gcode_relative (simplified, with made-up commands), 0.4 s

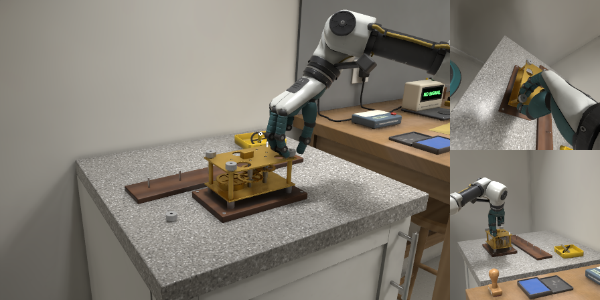R 439 -408 976, -1 -1 -100, 64 77 -1, 21, tips 15 29 124, 24 65 125, 6 65 125, -10 40 65, -22 39 59. Base. Camera 200 306 1227, 45 -83 -32, -88 -48 0

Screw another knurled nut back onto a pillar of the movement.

G91 G1 X2.3 Y1.2 Z-0.3 A0.4 B-0.2 C32.4 S11.4
M100 (thumb) 0.2 5.2 0.0
M100 (index) 0.0 -3.9 0.0
M100 (middle) 0.0 -3.5 0.0
M100 (ring) 0.0 -0.1 0.9
M100 (little) 0.8 0.3 1.0
